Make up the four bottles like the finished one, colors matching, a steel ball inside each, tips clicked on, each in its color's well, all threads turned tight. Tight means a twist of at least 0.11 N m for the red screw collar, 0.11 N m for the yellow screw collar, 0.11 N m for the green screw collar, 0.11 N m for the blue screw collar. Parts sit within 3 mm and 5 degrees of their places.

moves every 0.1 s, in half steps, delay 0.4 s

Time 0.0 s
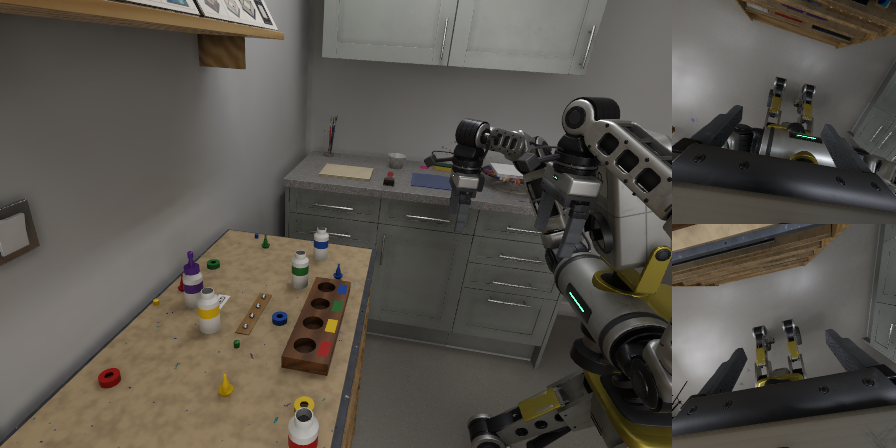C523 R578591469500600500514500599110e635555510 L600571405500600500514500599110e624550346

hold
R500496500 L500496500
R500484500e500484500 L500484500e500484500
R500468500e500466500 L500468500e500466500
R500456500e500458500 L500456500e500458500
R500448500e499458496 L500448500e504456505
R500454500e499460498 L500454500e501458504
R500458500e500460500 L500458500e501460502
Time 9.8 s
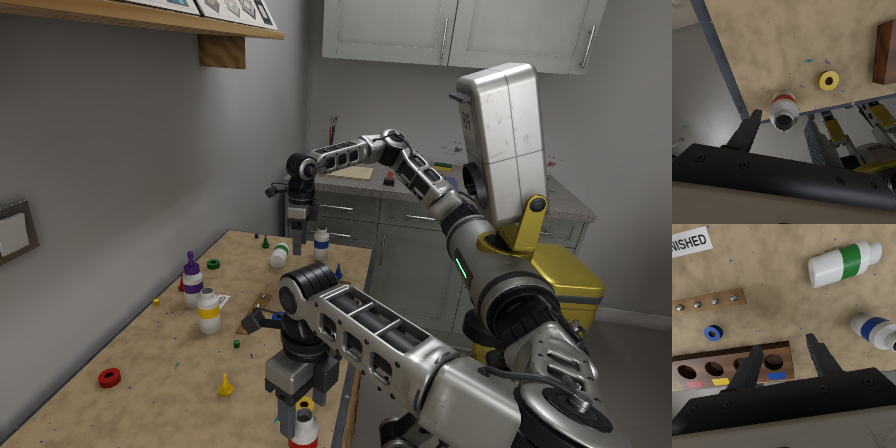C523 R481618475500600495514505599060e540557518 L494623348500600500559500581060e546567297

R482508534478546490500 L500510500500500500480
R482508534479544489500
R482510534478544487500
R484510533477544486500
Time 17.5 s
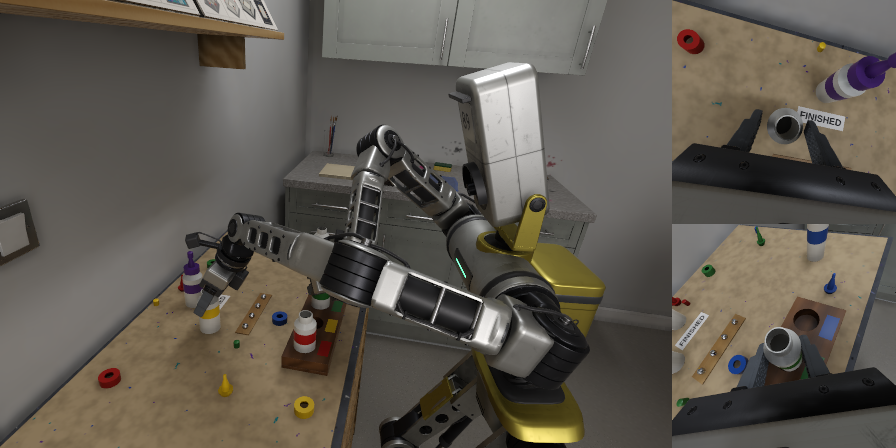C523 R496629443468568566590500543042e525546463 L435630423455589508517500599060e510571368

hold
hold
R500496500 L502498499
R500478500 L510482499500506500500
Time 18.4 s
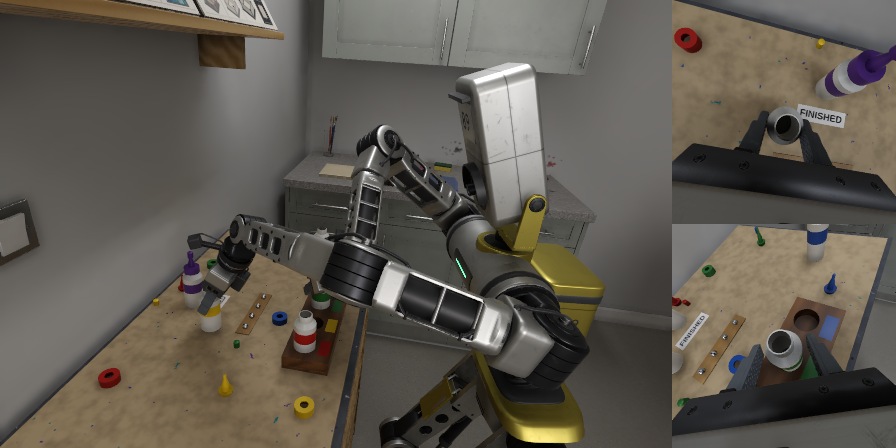C523 R496626443468569566590500544060e526546463 L436629423455589509520500598043e510570367

R498494592473500487500e538504632 L598486502499548496500
R498500595471500485500e546516632 L599486501500548497500
R499500596471500485500e554532631 L601486500502550499500
R499502596470500487500e555556630 L599486501503550500500
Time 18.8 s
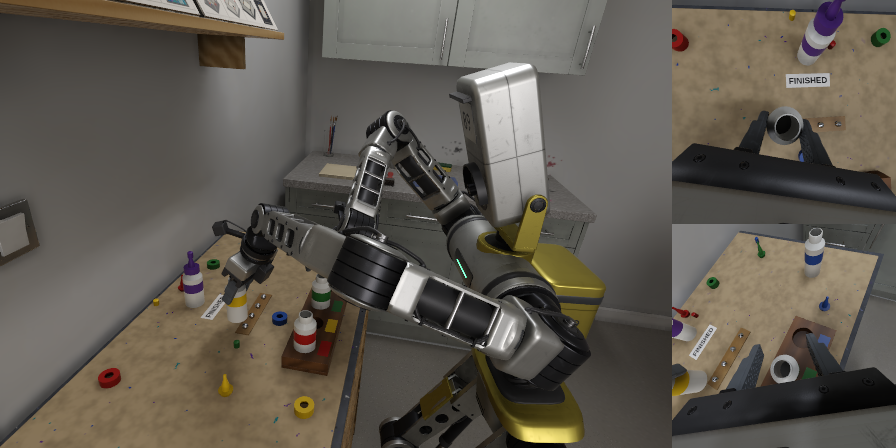C523 R496615452471575559590500544060e531540476 L453622423462590519546501589043e512562355

R499502596470502487500e556574621 L596490501504548502500
R499500599471502485500 L588498500504544502500
R501498598471500485500 L564506500504532502500e509506471
R499500596471500485500 L541512501504520502500e505504482
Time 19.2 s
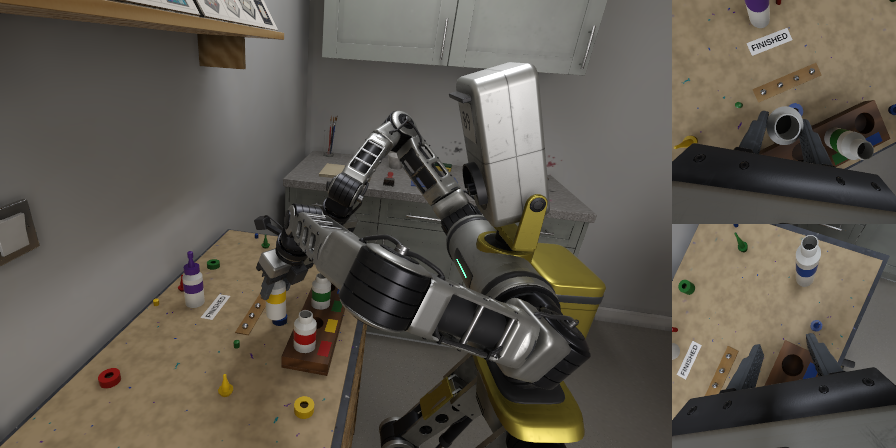C523 R495615473480589540590500544060e541544506 L475619424472591532575500566043e516559341

R499502594473500487500 L523510502503510500500
R499504584474500488500 L510506499500504500500
R499512562481500490500 L503502500500502500500
R499518538489500494500e508528512 L500500500
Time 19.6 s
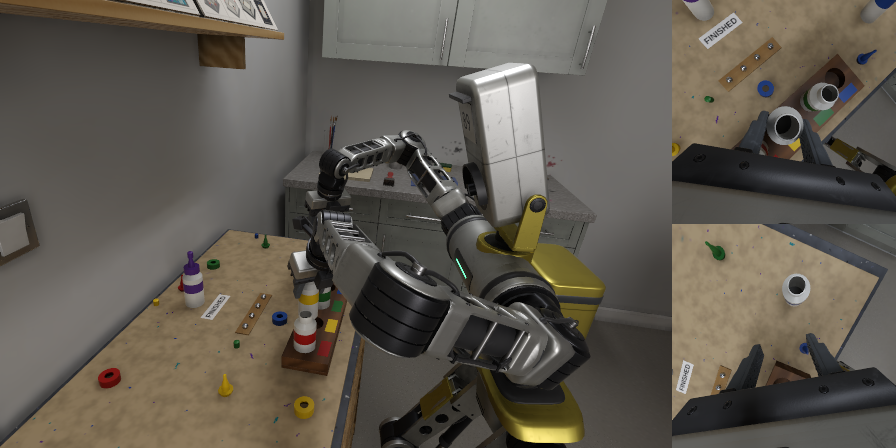C523 R495615494491598518590500544060e554559529 L491619424481589541591500542043e519560332

R500514518
R498506507
R498502501500500500500
hold
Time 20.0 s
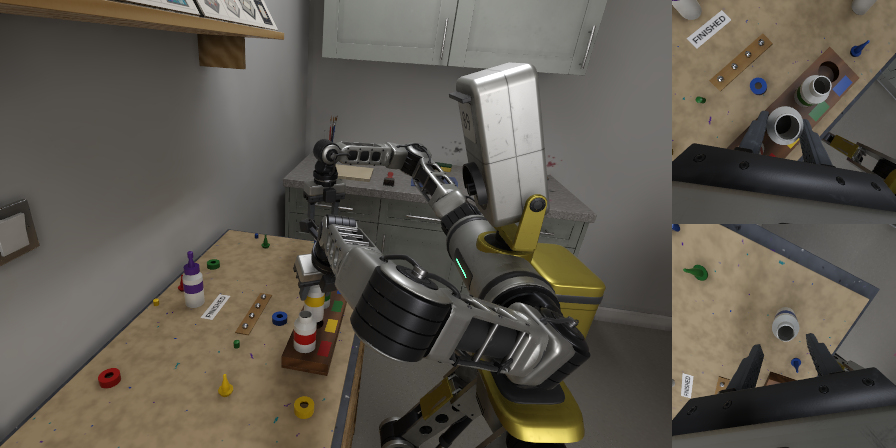C523 R495617511499600501590500543060e561569537 L494620424482589543592500539043e519560331

hold
hold
hold
R501516502 L500510500
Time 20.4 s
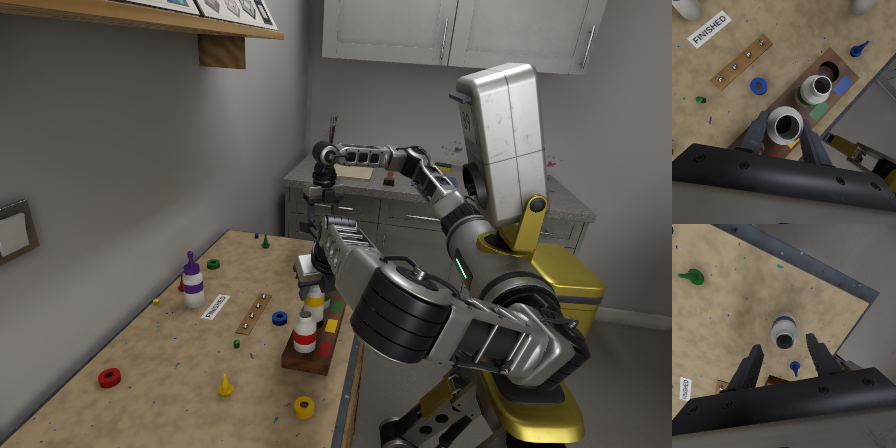C523 R495618512500600500590500543060e562572537 L493620424482589543592500539043e519560331

R503534500 L501520502
R503546500 L500528503
R500548500 L500532500
R500540500 L500532500
R500530500e498520504 L500530500
R500518500 L500516500
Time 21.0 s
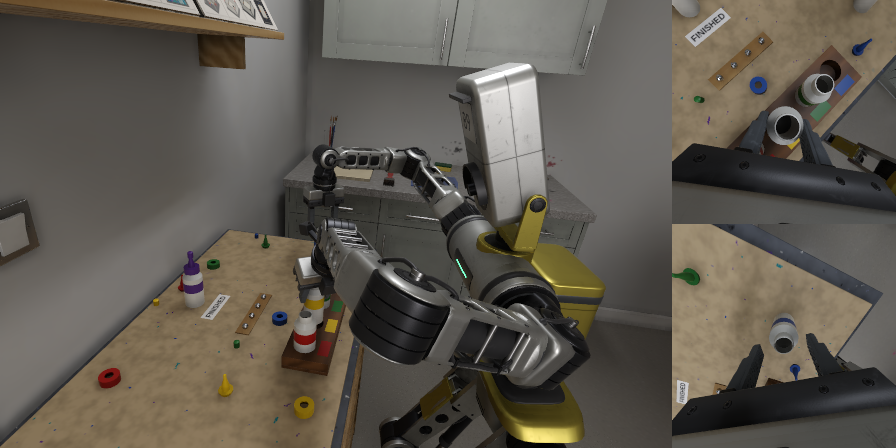C523 R495622512500600500590500543060e562573538 L493622424482589543592500539043e518561331

R500508500 L500508500
hold
hold
hold
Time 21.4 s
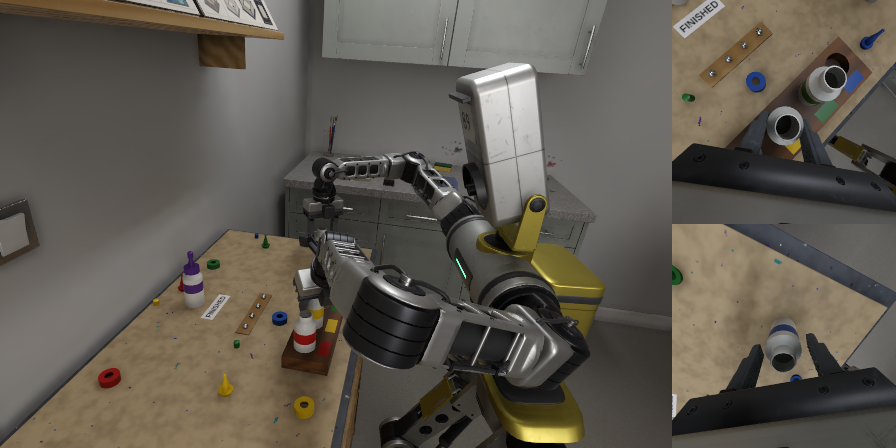C523 R495630512500600500590500543060e562577539 L493629424482589543592500539043e517564332

R500500500500500500480 L500502500499500498517
hold
hold
hold
hold
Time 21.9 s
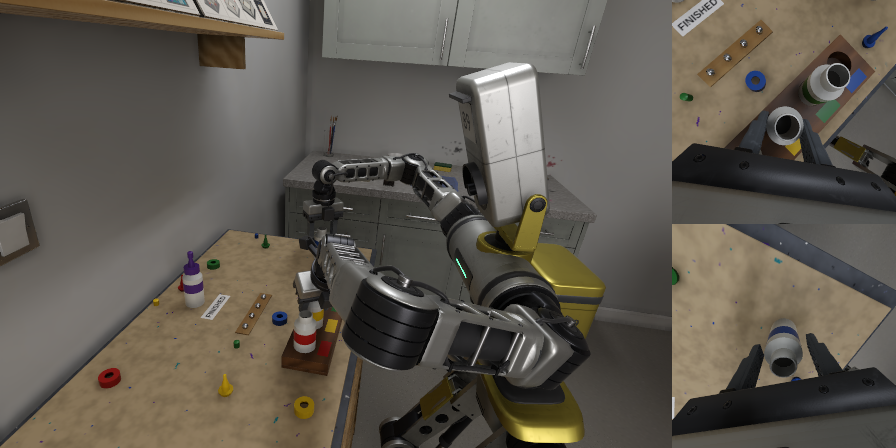C523 R495631512500600500590500543060e562578539 L493629424482589543592500539043e517564332

hold
R502490493 L500486500
R503470482 L500464500
R503458458 L496440498
R506460428 L493422498500498500500e517468498
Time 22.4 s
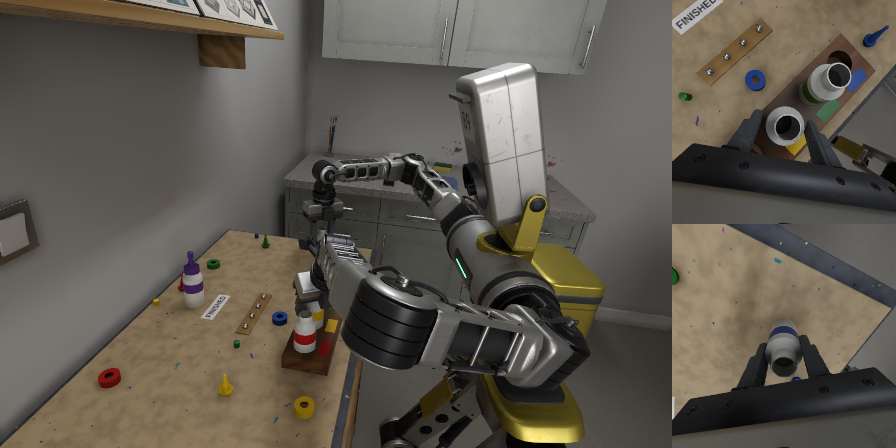C523 R495631512500600500590500543042e562578539 L493630424482589542592500539060e517564332

R509468407 L479434500496494495500
R511476400 L453464501491486492500
R510482396e460460469 L430502502488478489500
R510484396e456456462 L416536502484474488500
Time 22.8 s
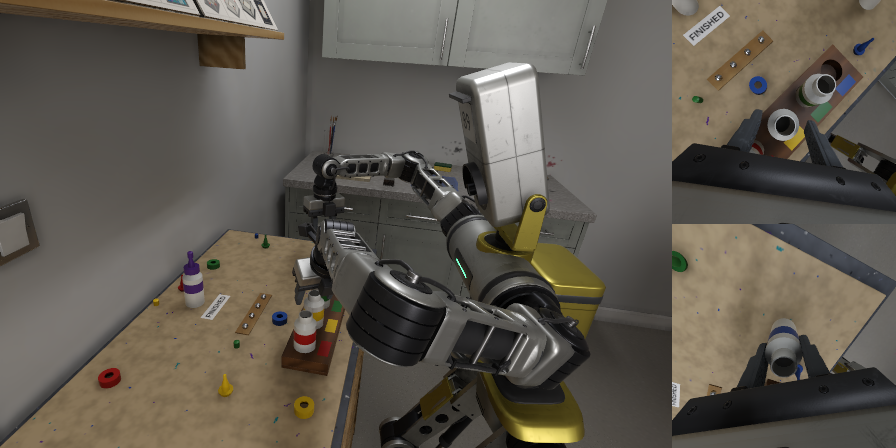C523 R495626508500600500590500543042e561576538 L493622424482589542592500539060e518562331

R510486399e455460457 L412556500484472488468
R509492401 L415566500484472490500
R508498416 L418568500485472492500
R507508441 L422568499486474493500
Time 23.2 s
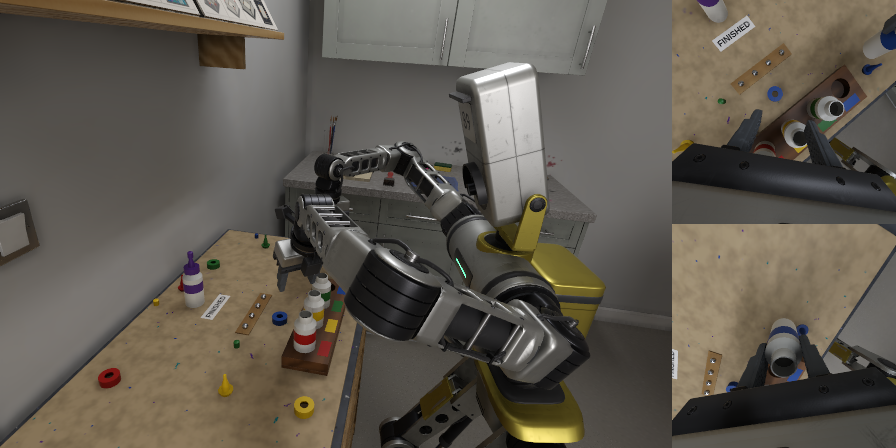C523 R498620483500600500590500543042e553568533 L481615424484593533586497550060e517558337

R504512465 L439564500488478495500
R501508483 L460552500490486498500
L479534500
L492516499498498501500
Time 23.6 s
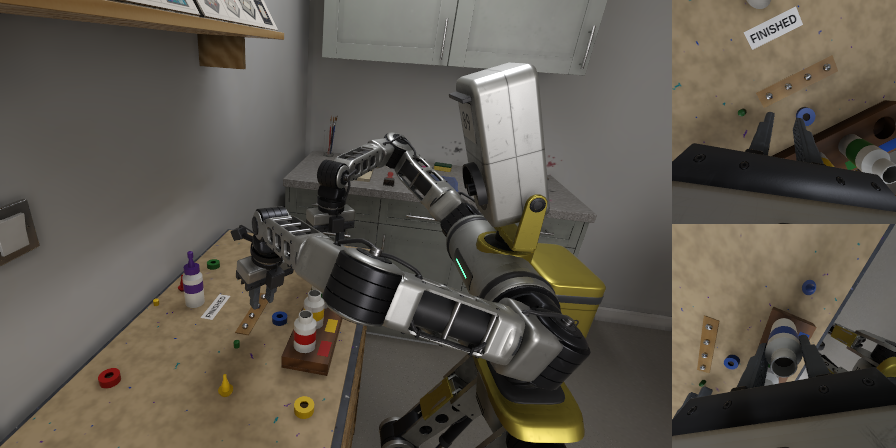C523 R500619463500600500590500543042e543561523 L463629424486597519573497568028e511566352

L497506500
hold
hold
hold
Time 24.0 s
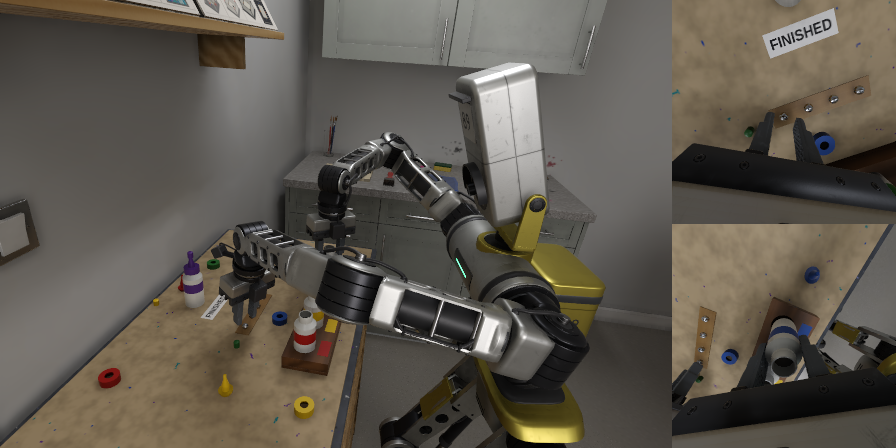C523 R501620460500600500590500543042e540560520 L455639424487598512567500574028e508574362

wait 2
R499510498 L501510502
R497522500 L500520503
R497530500 L500522503
R498532501 L501518502
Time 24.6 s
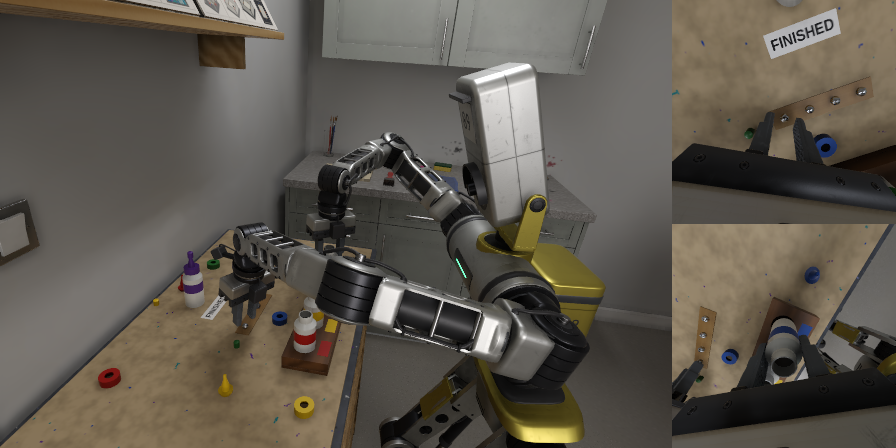C523 R501620460500600500590500543042e540560520 L455639424487598512567500574028e508575362

R500530500e496504498 L501512502
R500526500 L500506500500500500481
R502516499
R500508500500500500518
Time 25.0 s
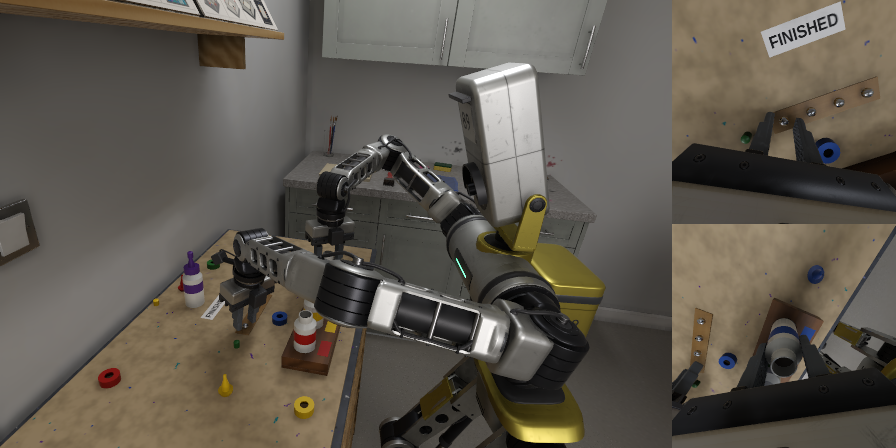C523 R500625460500600500590500544042e539562520 L455643424487598512567500574028e508576363

hold
R500502500
hold
hold
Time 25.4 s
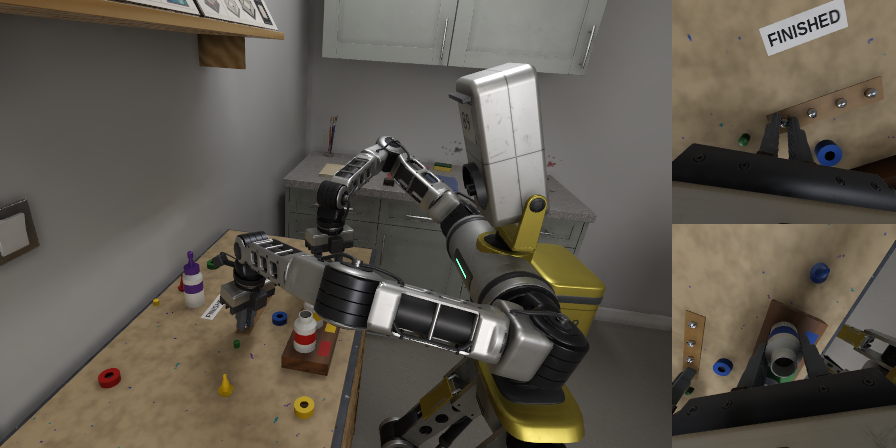C523 R500630460500600500590500543047e538563520 L455644424487598512567500574013e508577363

hold
R500496500 L500496500500498500500
R500478500 L505478496500496500500e505478496
R500456500 L515458492500492500500
R497440500 L532440482500480500500
R489438499 L549432471499470498500
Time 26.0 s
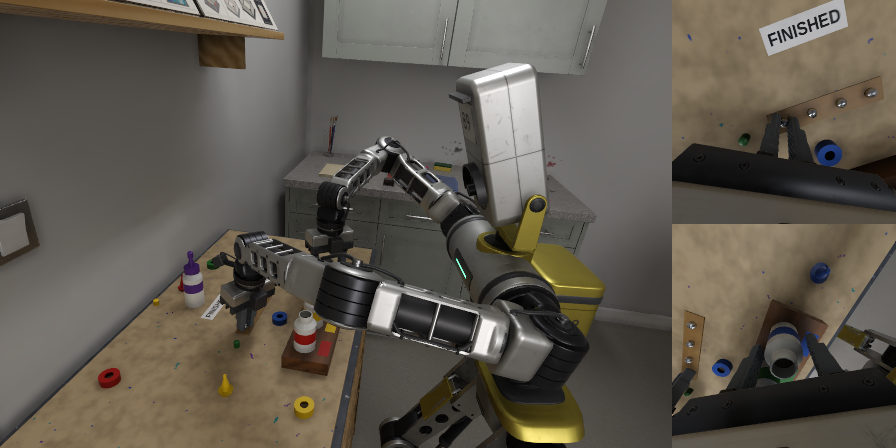C523 R500630460500600500590500543060e538563520 L455644424487598512567500574012e508577363

R472450495 L559432464500464497500
R454468493 L566436460500458497500
R440496492 L571438459499456498500
R430518490500500500468e461504462 L571440459499456498500e545436460
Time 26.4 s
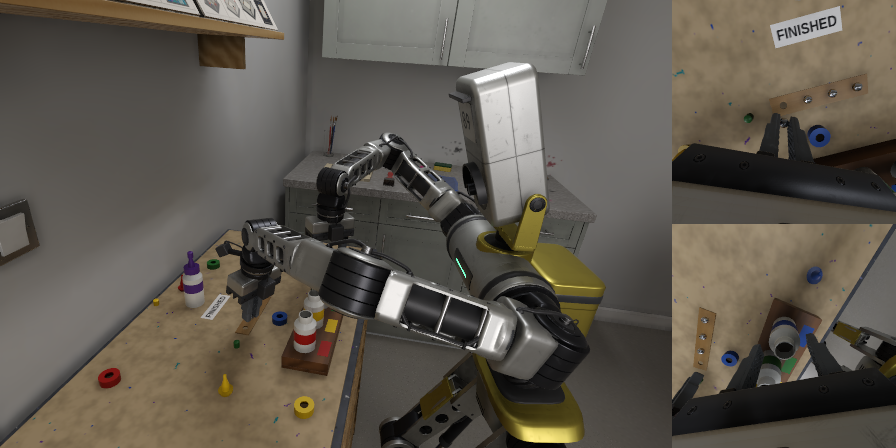C523 R500622460500600500590500543060e540560520 L459636423486598511561500580012e509570359

R424536489e459512459 L569446461499456498500e548440463
R424548489e454522460 L566456460500458500500e543450465
R427558489 L553476470500468500500e533466471
R430562490 L537498478500478500500e521482482
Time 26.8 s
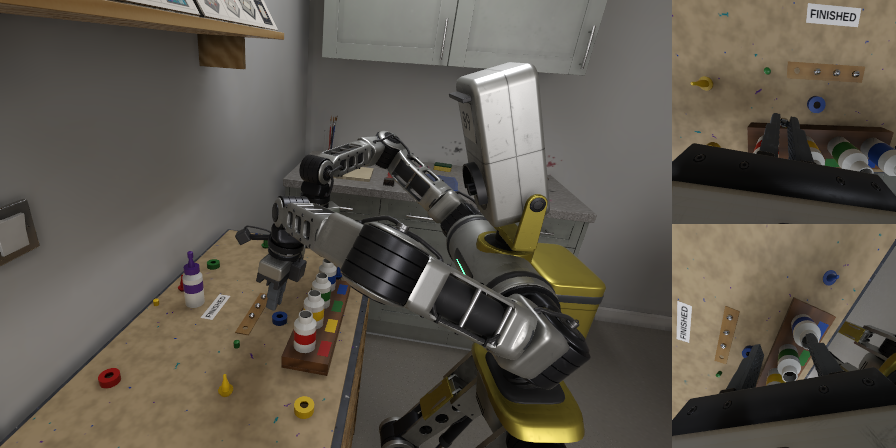C523 R489615458501600500590500543060e536558515 L475619413483598505530500595012e516555348

R434562491 L519506489500486500500
R444556493 L509502495
R461548495
R476536497
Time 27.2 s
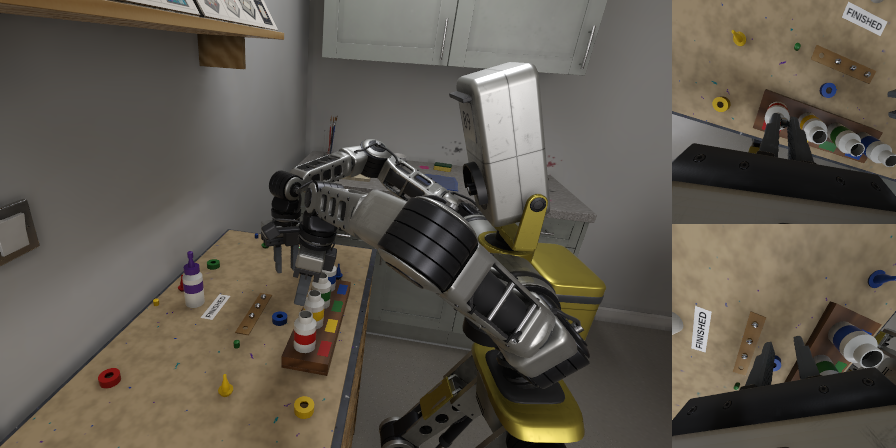C523 R473626456501600500590499543028e526563506 L488612406482598501503500600012e526544341

R489522499
R496510501
hold
R500500500
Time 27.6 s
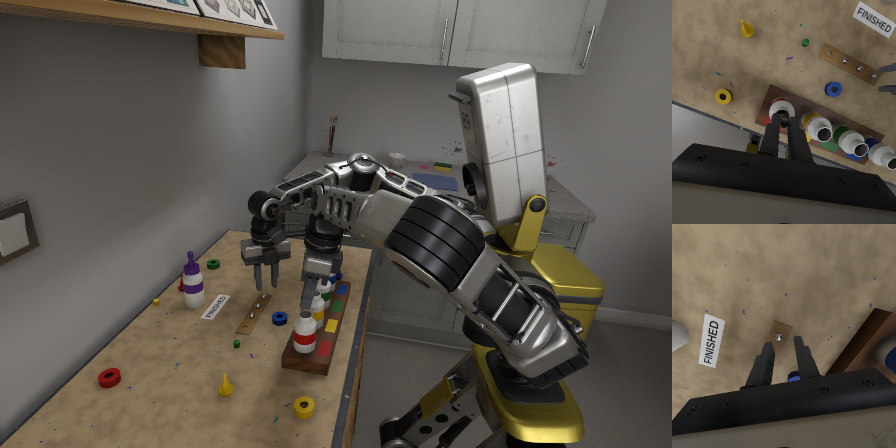C523 R462637454501600500590499544028e519571498 L490612405482598500499500600012e527543340

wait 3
R499510498 L500512497
R499522498 L500524497
R498524501 L499524498
R498518501 L500516500
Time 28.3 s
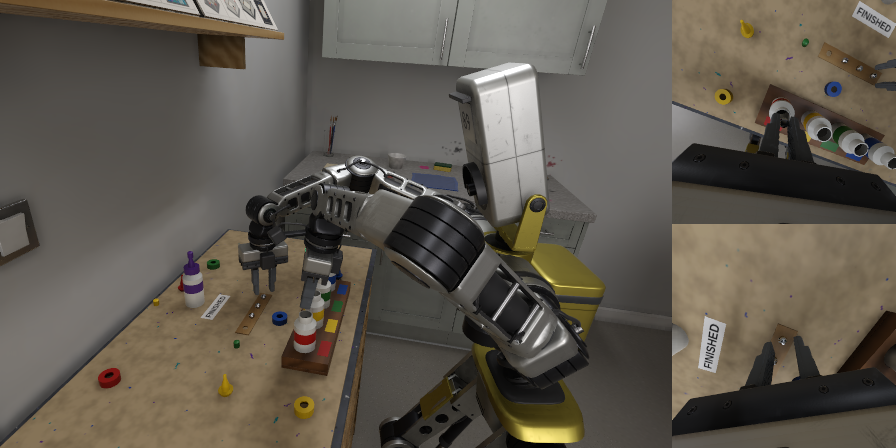C523 R461639454500600500590500543028e518572497 L490612405482598500499500600012e527543340

R500510500 L500510500
R500504500500500500481 L500506500500498500510
R500502500
hold
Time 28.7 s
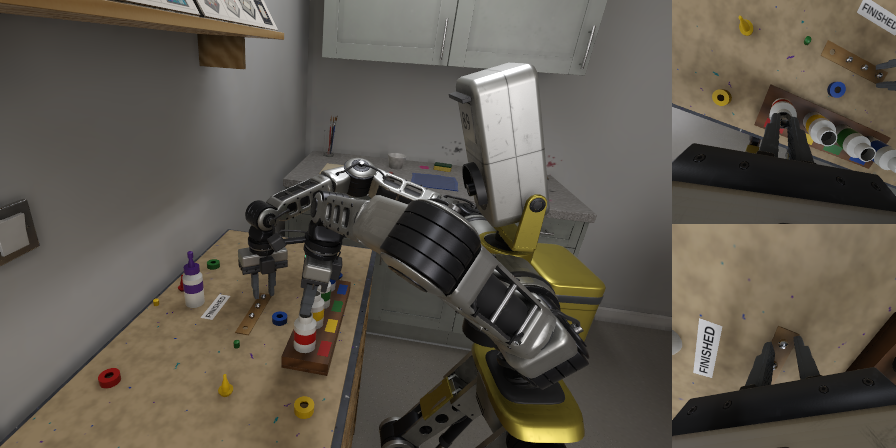C523 R461643454500600500590500544028e517574497 L490616404482598500499500600012e526545339

hold
hold
R500500500500500500496
L499498498
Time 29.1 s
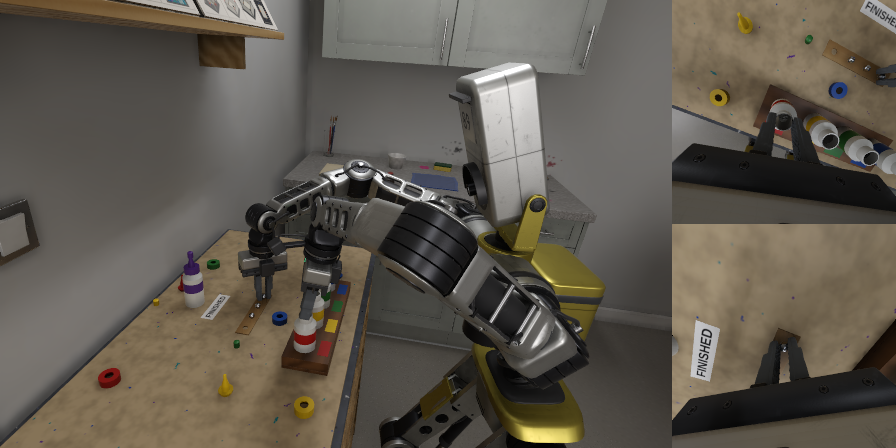C523 R461644454500600500590500543013e517575497 L490618404482598500498500600023e526545340

L489488491500494497500
R502496499 L474480480503488495500
R506478495500496500500 L454492466505478493500
R514456485500490500500 L439510455503470492500e488518489
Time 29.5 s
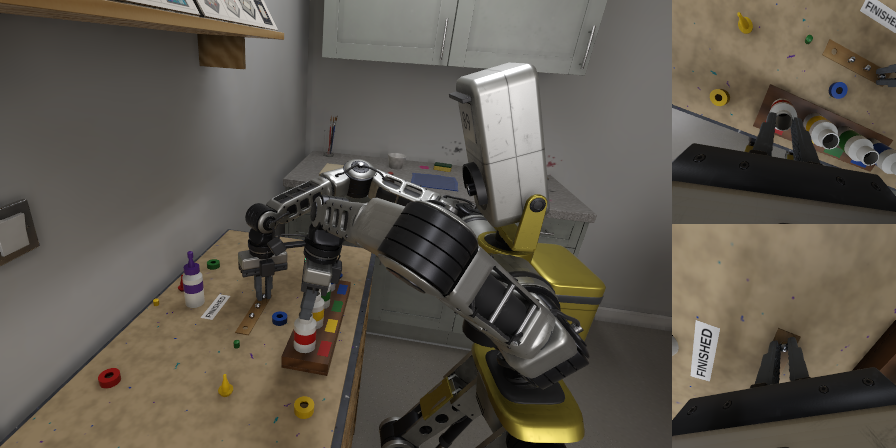C523 R461644454500600500590500544012e517575497 L490618404482598500498500600022e526545340

R532440470500480500500 L434524452504466489500e483524493
R548430455500468500500 L432530450504466489500
R558432444500462500500 L431534449502466490500
R562436440502460499500e512458487 L431536449503466492508
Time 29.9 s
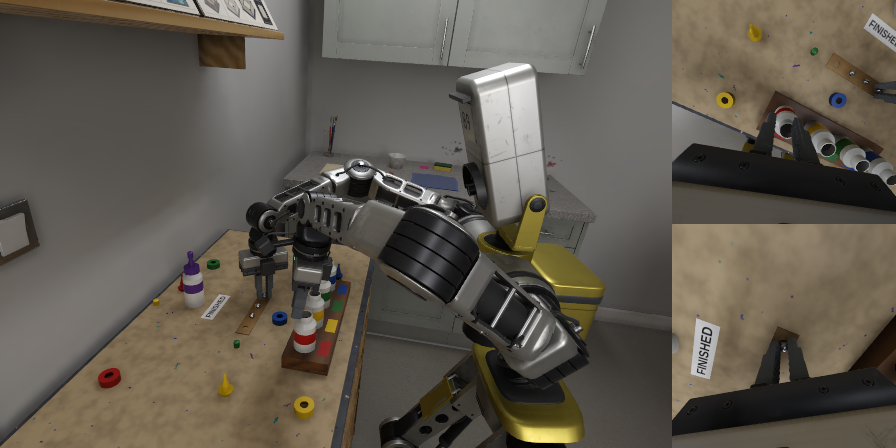C523 R461642453500600500590500545012e517574497 L484615400485599500488498599022e525547337

R564440439500458497500e511460482 L438540453502468493500
R565442438499458498500 L446540460499472493500
R565448438500458500500 L461534473500480494500
R562456440500460500500 L477524483500488497500
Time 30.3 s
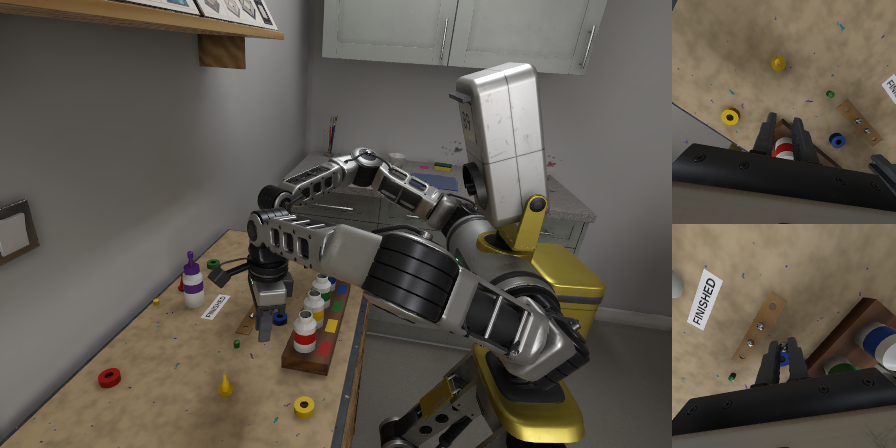C523 R471628444499600500578501563012e520566497 L469621389494600500463498593022e521554336

R550476454499468498500 L489514491e492520497
R533496468499476498500 L495508497500498500500e495516494
R518506481 Le499506496
R508504491500496500500
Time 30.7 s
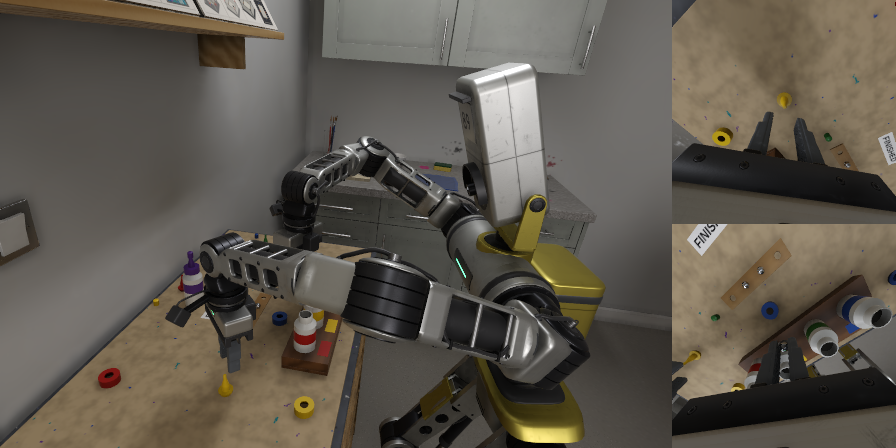C523 R485615431500600500554500584012e522558493 L458630380500600500444500583030e515562338

R503500497500498500500
hold
hold
hold
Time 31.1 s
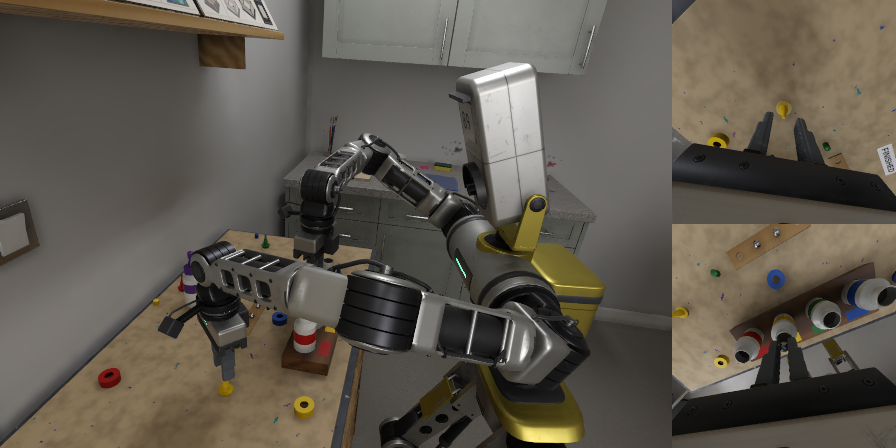C523 R494613423500600500537500593012e522556490 L456632379500600500442500581030e514565337

hold
R498512501
R500522503
R500522503
R498516501
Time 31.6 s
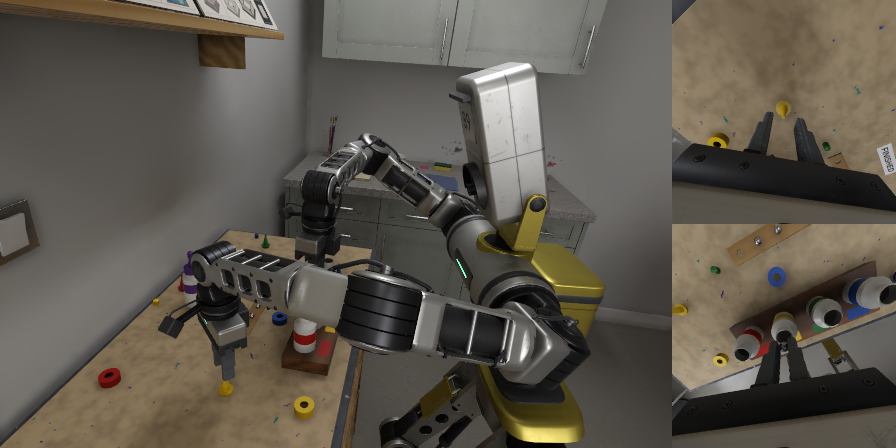C523 R494613423500600500536500593012e522556489 L456632379500600500442500582030e514565337

R500510500
R500506500500500500510
hold
hold
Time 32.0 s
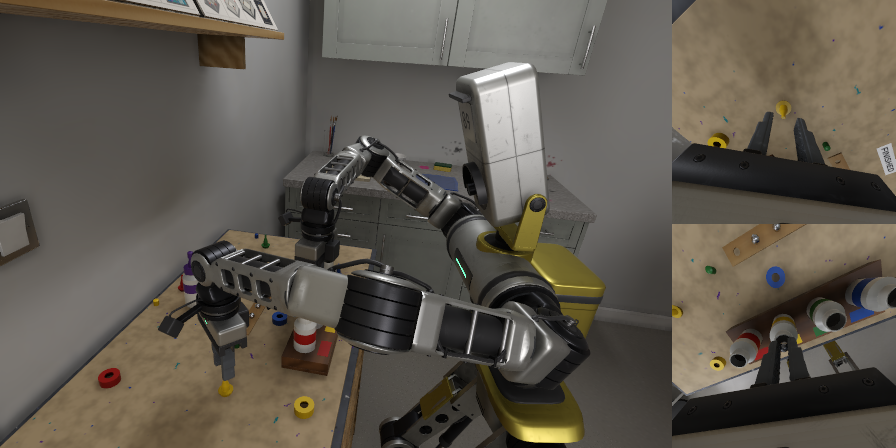C523 R494617423500600500536500593012e521558490 L456632379500600500442500582030e514565337

hold
hold
hold
R498498501500498500500
